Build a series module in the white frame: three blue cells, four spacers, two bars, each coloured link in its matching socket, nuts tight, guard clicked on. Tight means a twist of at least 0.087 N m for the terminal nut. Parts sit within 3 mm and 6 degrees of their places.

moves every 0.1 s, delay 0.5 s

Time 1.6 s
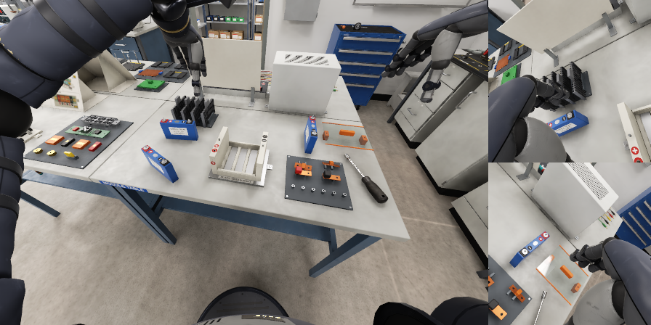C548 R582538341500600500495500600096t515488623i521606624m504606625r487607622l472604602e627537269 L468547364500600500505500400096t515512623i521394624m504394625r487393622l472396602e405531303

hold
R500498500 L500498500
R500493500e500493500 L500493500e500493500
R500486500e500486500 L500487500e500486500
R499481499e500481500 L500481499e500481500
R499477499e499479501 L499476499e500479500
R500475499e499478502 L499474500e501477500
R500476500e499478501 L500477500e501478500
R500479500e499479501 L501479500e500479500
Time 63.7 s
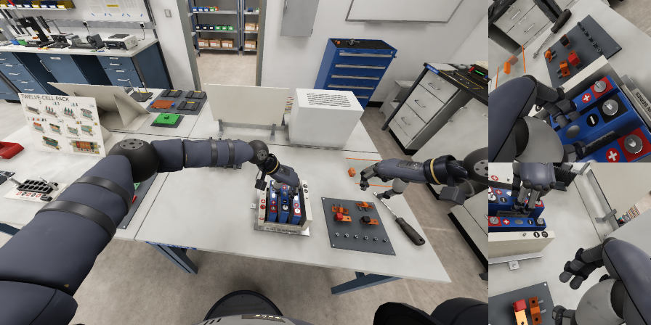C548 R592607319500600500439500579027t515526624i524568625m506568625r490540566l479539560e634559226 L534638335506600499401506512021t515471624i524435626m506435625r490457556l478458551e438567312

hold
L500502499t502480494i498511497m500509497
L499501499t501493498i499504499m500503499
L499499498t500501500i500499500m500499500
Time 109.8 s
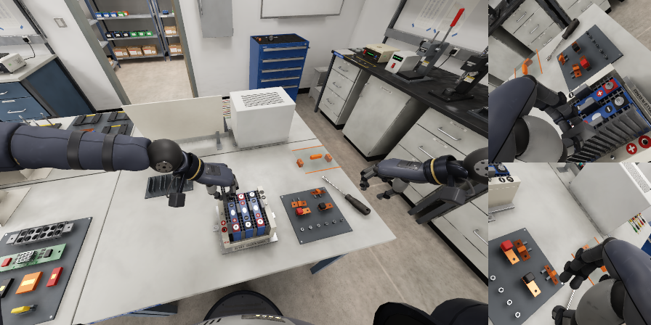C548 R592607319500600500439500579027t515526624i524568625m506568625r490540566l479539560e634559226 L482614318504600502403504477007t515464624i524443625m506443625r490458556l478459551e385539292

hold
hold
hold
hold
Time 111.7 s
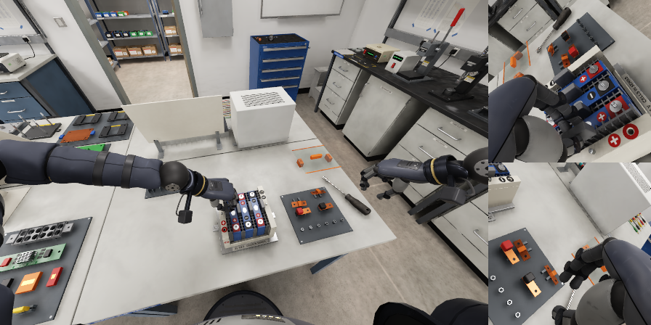C548 R592607319500600500439500579027t515526624i524568625m506568625r490540566l479539560e634559226 L482631318504600503403505477007t515464624i524443625m506443625r490458556l478459551e387548295

hold
Lt501487496i498507498m500507497
Lt500496499i499502499m500502499
L500500499t500501500i500499500m500499500
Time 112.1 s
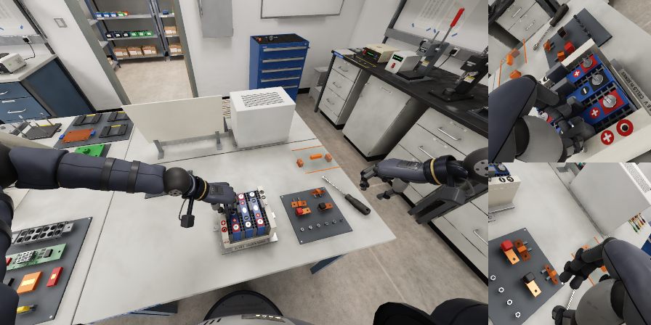C548 R592607319500600500439500579027t515526624i524568625m506568625r490540566l479539560e634559227 L482636318505600503403505477007t514464624i524443625m506442626r489457556l478459551e387552295

Lt500503500i500498500m500498500
L500499499t500504500i500497500m500497500
L499493500t500505500i500496499m500497499
L499486500t501506500m500497499r500502503l500501501
L500481500i500498500r500501503l501502505
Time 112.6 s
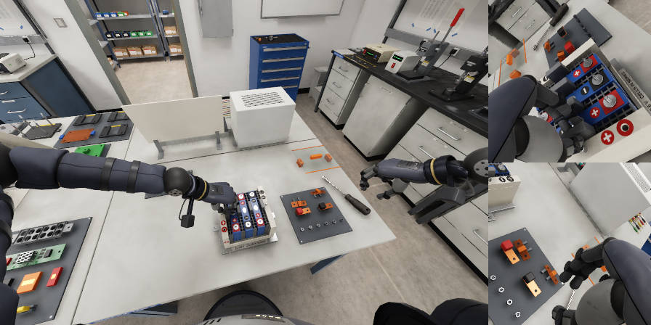C548 R592607319500600500439500579027t515526624i524568625m506568625r490540566l479539560e634559227 L482636318505600503403505477008t514464624i524441626m507441626r489457556l478459551e387552295

L500479500t501501500r500502507l501501504
L500479500r500500504
L501482500r500500504l500500502
L500490500r500500502
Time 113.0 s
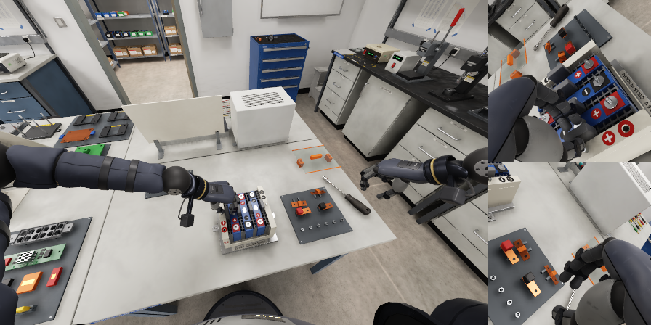C548 R592607319500600500439500579027t515526624i524568625m506568625r490540566l479539560e634559226 L482634318504600503403505477016t514468624i524438625m507438625r489457556l478459551e387551295

Lr500500502l500500502
L500500500r500500502
Ll501500502
Lr500501501
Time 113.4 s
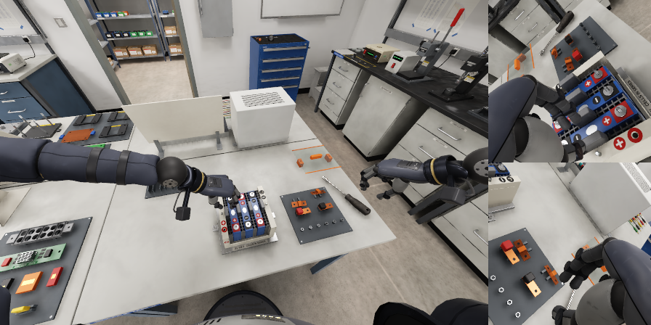C548 R592607319500600500439500579027t515526624i524568625m506568625r490540566l479539560e634559227 L482625318505600503403505477019t515470624i524436625m507436625r490459562l478460556e386546294

hold
Ll500501501 B496500500
B485500500
L500499498 B474500500
B473500500
B483500500
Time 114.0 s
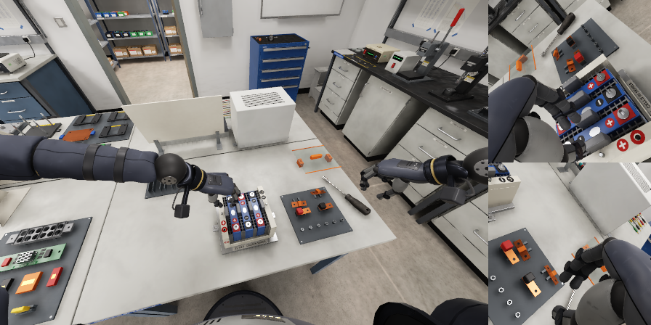C548 R592607319500600500439500579027t515526624i524568625m506568625r490540566l479539560e634559226 L482623318505600503403505477019t515470624i524436625m507436625r490459566l479460559e386545293

hold
hold
hold
hold
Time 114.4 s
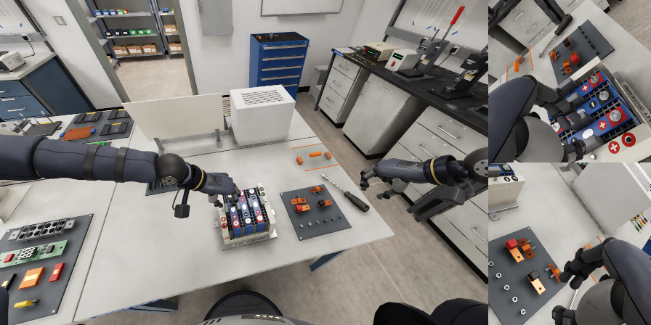C548 R592607319500600500439500579027t515526624i524568625m506568625r490540566l479539560e634559224 L482624317505600502403505477019t515470624i524436625m507436625r490460566l478461560e386545291

hold
hold
hold
hold
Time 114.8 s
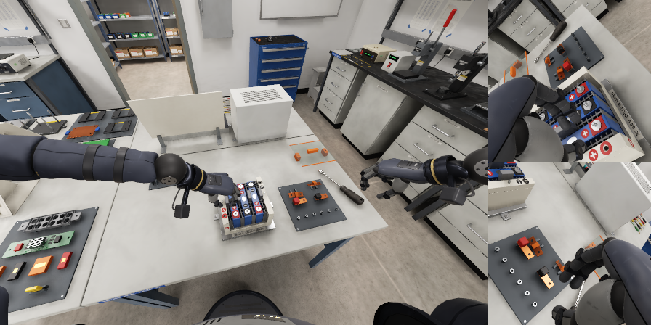C547 R592607320500600501439499579027t515526624i524568625m506568625r490540566l479539560e634559227 L482623318505600504403505477019t515470624i524436625m507436625r490460566l478461560e386545294

hold
hold
Rt500498500i499503501m500498499
Rt500489502i498513503m499488491
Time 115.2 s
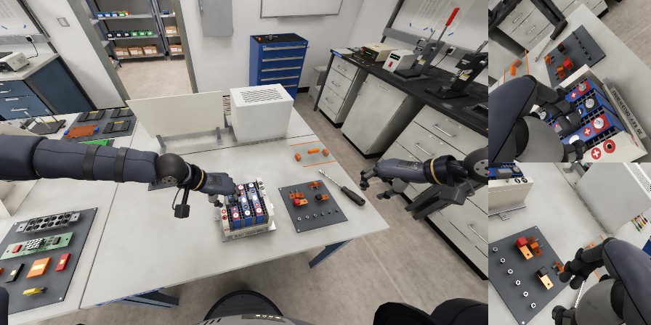C547 R592607320500600500439499579027t515526624i524568625m506568625r490540566l479539560e634559228 L482623318505600503403505477019t515470624i524436625m507436625r490460566l478461560e386545295

Rt500475502i497526502m499479475
Rt500468499i495531498m500478458
Rt500474496i494523495m501489463
Ri494511496m501499479
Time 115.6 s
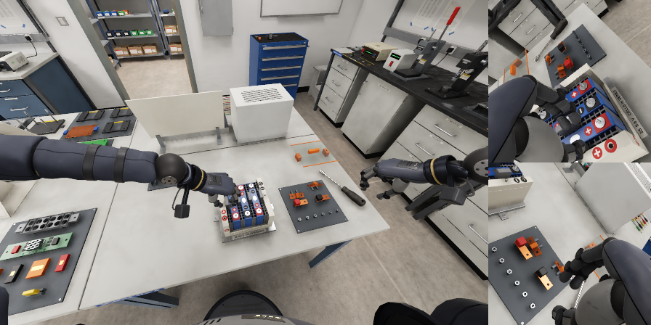C548 R592607319500600500439500579027t515526624i524568625m506568625r490540566l479539560e634559226 L482623318505600503403505477019t515470624i524436625m507436625r490460566l478461560e386545293

Rm500500492
Ri499501500m500500497
hold
hold
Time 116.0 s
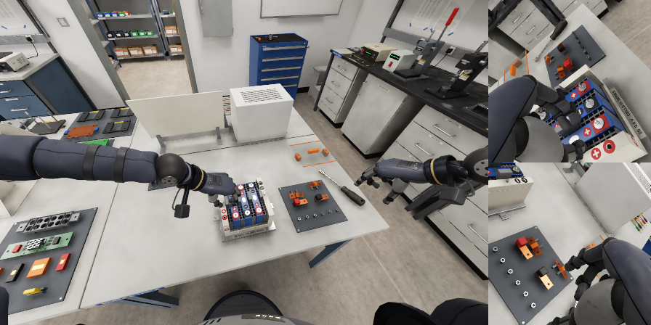C548 R592607319500600500439500579053t515502627i521595627m505546598r490540566l479539560e634559227 L482623318505600503403505477019t515470624i524436625m507436625r490460566l478461560e386545294

R498505505501506499500t500504501i500498500 L487498499500497500500
R496510511502514497500t500515502i499490502 L473495497500493500500
R493514516502521495500t500517501i499486501 L458492496500490501500
R491517521503527494500t500513500i500485501 L447490495499487501500
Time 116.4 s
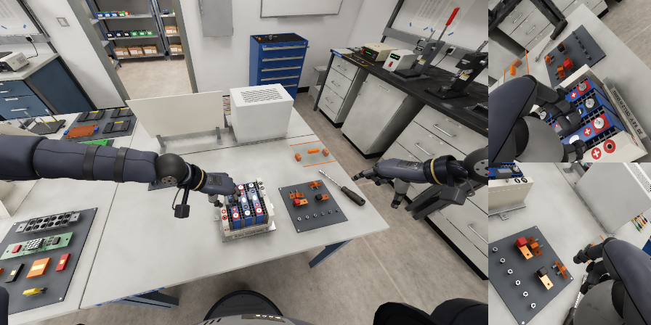C548 R592607319500600500439500579072t515488623i515606623m506544575r490540566l479539560e634559227 L482623318505600503403505477019t515470624i524436625m507436625r490460566l478461560e386545294

R490520524503529493500t500511500i500488500 L442490494499486500500e463497444
R490521525502529493500t500514500i500488500 L442490495499486501500
R492521526502530493500t500516500i500488500 L443490495498486501500
R492522527501532492500i500488500 L442490495498485501500
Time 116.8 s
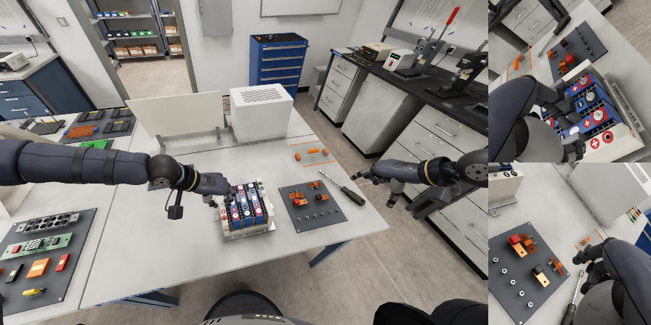C548 R591610322502600501447500585065t515493624i515602624m506544575r490540566l479539560e634558228 L476622317504600503404505472019t515470624i524436625m507436625r490460566l478461560e380545288

R492522528500532491500t500509500i500488500e475488579 L441489495499485501500
R491522528499531491500t501500500i500496500m500500499e467492577 L439489495499485501500
R491522528498531492500t501509498i501489498m500500498r500500498l500500498 L438490495498485501500
R492522528497532492500t500503500i500497500m500499500r500501500l501500500 L439490495498486501500
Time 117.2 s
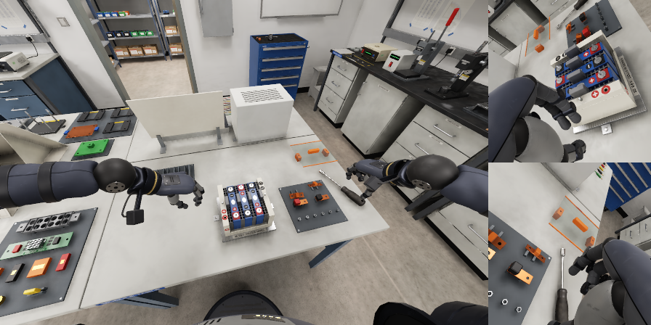C548 R588618332512599501486501599037t515511624i515584625m506544575r490540566l479539560e635553245 L453618316503600504412504453019t515470624i524436625m507436625r490460566l478461560e365544265

R493522528496532493500t500507498i501492498m500500499r500500499l500500499 L442489495499486501500
R493522528496531494500t499498501i499502501m500500501r500500501l500500501 L446490495499486501500
R493522527495530494500t500504499i500495499r500500499e448519541 L457492496498489501500
R493521526494529495500t499497501i499503501r500500501e446522535 L470494498499493501500
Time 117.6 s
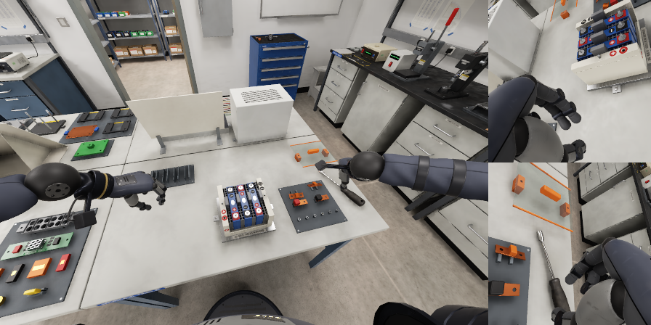C548 R585628343522597493533500594018t515524624i515570626m506544574r490540566l479539560e625549276 L426614313502600502425503434019t515470624i524436625m507436625r490460566l478461560e358551237

R494519524495526496500t500498501e450523525 L483497500499496501500
R496518520496522497500t500497501 L494499500
R498518517496519498500
R499519513497515499500
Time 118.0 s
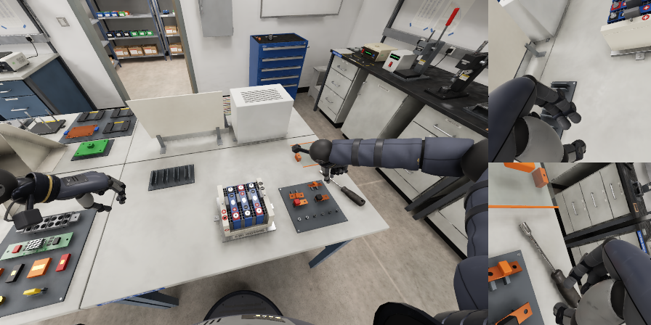C548 R582638355524594476573499568010t515529623i516564624m506543573r490540565l478539559e605555300 L401609311501600501441501419019t515470624i524436625m507436625r490460566l478461560e359558217

R499519510498511499500
R500512506500506499500
R500504502501502499500 L499500500
hold
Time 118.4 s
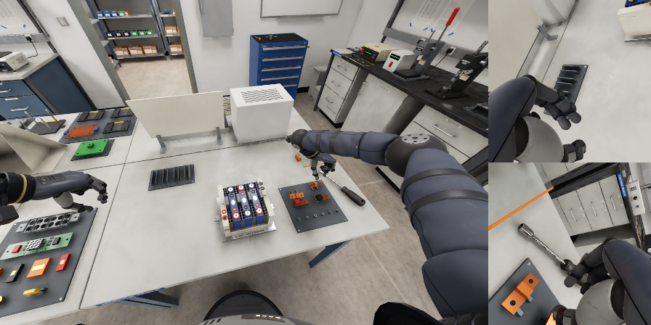C548 R579646364516590459594499535013t515527624i515567625m506543574r490540566l478539560e583565313 L392608310500600499447500415019t515470624i524436625m507436625r490460566l478461560e360559214

hold
hold
hold
R502507495
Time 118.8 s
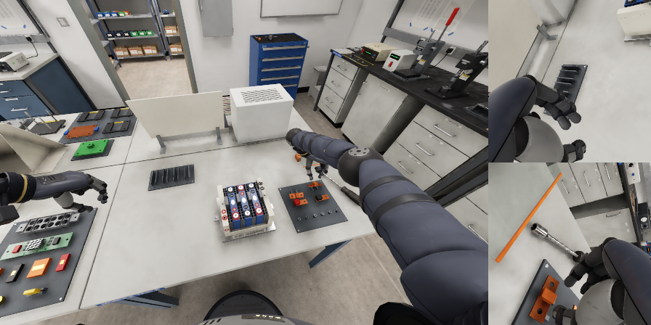C548 R578654368509588453598499518014t515526624i515567625m506543574r490540566l478539560e565576315 L393608310500600499447499415019t515470624i524436625m507436625r490460566l478461560e360559214

R503515490501500500500
R504516490
R503512493
R501507496
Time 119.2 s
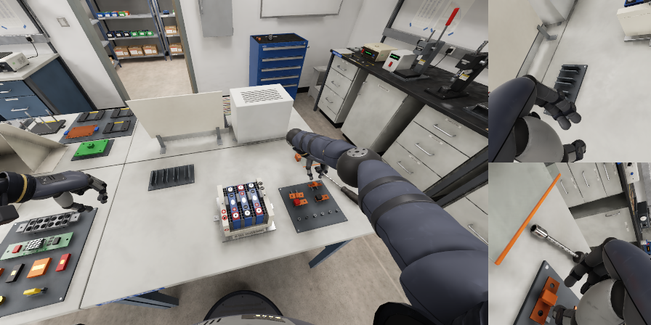C548 R578654369510588454598498517014t515526624i515567625m506543574r490540566l478539560e564576315 L392607310500600499447499415019t515470624i524436625m507436625r490460566l478461560e359559214

R500503499
hold
hold
hold
